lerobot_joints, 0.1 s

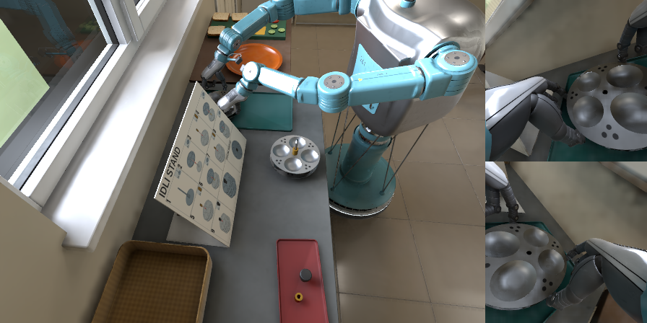R joints 89 37 -88 66 72 -44 32, 701 -228 32, -2 16 -99, 99 11 0, 49, tips 15 0 124, 21 93 125, 6 34 76. L joints 89 -10 -89 45 44 -66 83, 674 -69 32, 4 -16 -99, -96 -26 0, 46, tips 14 -1 124, 24 -92 125, 6 -34 78. Torso joints 210. Base. Camera 780 745 810, -11 -59 -80, -97 23 -3
{"right_j1.pos": 89.4, "right_j2.pos": 36.7, "right_j3.pos": -87.7, "right_j4.pos": 66.4, "right_j5.pos": 72.1, "right_j6.pos": -43.8, "right_j7.pos": 32.3, "right_grip.pos": 51, "right_thumb_x.pos": 15.3, "right_thumb_y.pos": -0.3, "right_thumb_z.pos": 123.6, "right_index_x.pos": 21.0, "right_index_y.pos": 92.8, "right_index_z.pos": 125.3, "right_middle_x.pos": 5.6, "right_middle_y.pos": 34.3, "right_middle_z.pos": 75.6, "left_j1.pos": 89.3, "left_j2.pos": -10.1, "left_j3.pos": -88.9, "left_j4.pos": 44.6, "left_j5.pos": 43.5, "left_j6.pos": -65.6, "left_j7.pos": 83.5, "left_grip.pos": 48, "left_thumb_x.pos": 14.2, "left_thumb_y.pos": -1.4, "left_thumb_z.pos": 124.4, "left_index_x.pos": 24.1, "left_index_y.pos": -91.9, "left_index_z.pos": 125.4, "left_middle_x.pos": 5.6, "left_middle_y.pos": -33.5, "left_middle_z.pos": 77.5, "t1.pos": 210.0, "forward.pos": 0.0, "left.pos": 0.0, "turn_left.pos": 0.0}

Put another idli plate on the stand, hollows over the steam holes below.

{"right_j1.pos": 89.6, "right_j2.pos": 36.4, "right_j3.pos": -87.7, "right_j4.pos": 67.1, "right_j5.pos": 71.3, "right_j6.pos": -44.1, "right_j7.pos": 33.7, "right_grip.pos": 50, "right_thumb_x.pos": 16.2, "right_thumb_y.pos": -0.3, "right_thumb_z.pos": 123.6, "right_index_x.pos": 21.1, "right_index_y.pos": 92.6, "right_index_z.pos": 125.3, "right_middle_x.pos": 5.6, "right_middle_y.pos": 34.2, "right_middle_z.pos": 75.5, "left_j1.pos": 89.3, "left_j2.pos": -11.6, "left_j3.pos": -88.7, "left_j4.pos": 42.5, "left_j5.pos": 43.5, "left_j6.pos": -65.1, "left_j7.pos": 83.0, "left_grip.pos": 49, "left_thumb_x.pos": 14.9, "left_thumb_y.pos": -1.1, "left_thumb_z.pos": 124.5, "left_index_x.pos": 24.2, "left_index_y.pos": -91.8, "left_index_z.pos": 125.4, "left_middle_x.pos": 5.6, "left_middle_y.pos": -34.2, "left_middle_z.pos": 76.2, "t1.pos": 210.0, "forward.pos": -0.1, "left.pos": 0.1, "turn_left.pos": 0.0}
